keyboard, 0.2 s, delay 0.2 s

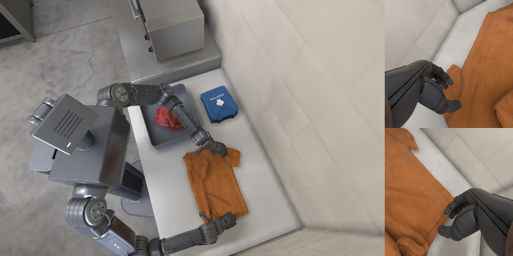R 107 1151 9, 5 100 2, 89 -5 45, 23, tips 13 22 104, 17 57 105, 3 57 105, -10 58 102, -23 59 92. L 86 1145 328, 6 100 -2, -96 7 28, 32, tips 12 -17 105, 17 -61 105, 3 -62 105, -10 -62 102, -23 -64 91. Base. Camera 1208, -5 92 40, 100 5 0

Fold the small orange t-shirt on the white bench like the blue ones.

R> d12 r7 w4 e1 z10 thumb 0 -4 0 index 0 4 0 middle 0 5 0 ring 0 4 0 little 0 4 0 L> d16 r6 w5 q1 z2 index 0 -2 1 middle 0 -1 1 ring 0 -1 0 little 0 -1 0
